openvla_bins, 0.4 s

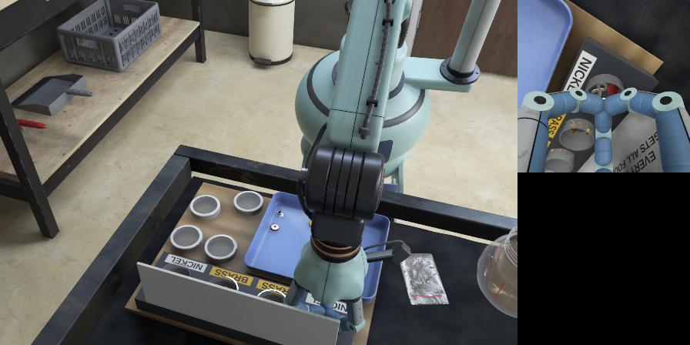R 92 200 700, 0 76 65, -33 62 -71, 0, tips 0 -8 131, 7 4 131, -6 3 131. Base. Camera 668, 0 -75 -66

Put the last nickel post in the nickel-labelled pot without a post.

125 119 129 128 129 129 42 128 118 130 138 134 130 119 133 130 128 128 128
